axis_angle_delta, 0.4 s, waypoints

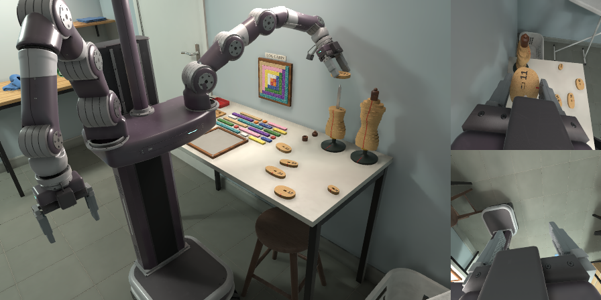R 307 -400 1006, 0 0 -100, 0 -100 0, 94. L 322 710 1111, 67 -6 -74, -10 -99 -1, 58. Base. Camera 1003 -499 1514, -67 56 -49, 67 74 -6

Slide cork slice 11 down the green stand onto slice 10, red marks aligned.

right rotation: 0.11 -0.99 -0.04 0.1
left position: 0.0 0.0 -1.2; rotation: -0.08 0.11 0.99 0.5; gripper: 4.8
base: 0.0 0.0 0.0
